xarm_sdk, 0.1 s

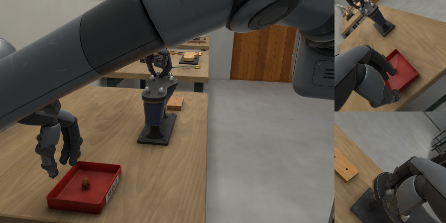R 573 -155 174, -1 2 -100, -91 -41 0, 11, tips 17 35 122, 25 64 123, 6 62 122, -13 40 61. L 511 452 135, 0 0 -100, -9 100 0, 30, tips 17 -24 123, 26 -70 125, 6 -70 125, -13 -40 67. Base. Camera 165 837 416, 33 -88 -34, -93 -35 2
right.set_servo_cartesian([572.6, -155.1, 174.1, -179.9, 1.0, -66.0])
right.set_gripper_position(99)
right.move_thumb(16.6, 34.9, 121.8)
right.move_index(25.1, 63.7, 123.3)
right.move_middle(5.6, 61.6, 122.3)
right.move_ring(-13.2, 40.3, 60.8)
left.set_servo_cartesian([511.2, 451.5, 135.5, -180.0, -0.2, -174.9])
left.set_gripper_position(263)
left.move_thumb(16.5, -23.6, 123.2)
left.move_index(25.6, -70.0, 125.2)
left.move_middle(5.6, -69.8, 124.5)
left.move_ring(-13.1, -40.0, 66.7)
base.move(0.0, 0.0, 0.0)

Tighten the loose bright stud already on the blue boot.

right.set_servo_cartesian([570.9, -156.1, 171.8, -180.4, 1.0, -87.0])
right.set_gripper_position(0)
right.move_thumb(17.9, 45.5, 118.6)
right.move_index(25.1, 58.7, 122.3)
right.move_middle(5.6, 57.6, 121.3)
right.move_ring(-13.2, 41.3, 57.8)
left.set_servo_cartesian([511.3, 451.1, 135.9, -180.0, -0.2, -174.9])
left.set_gripper_position(268)
left.move_thumb(16.4, -23.6, 123.2)
left.move_index(25.7, -70.1, 125.1)
left.move_middle(5.6, -69.7, 124.5)
left.move_ring(-13.3, -40.0, 66.8)
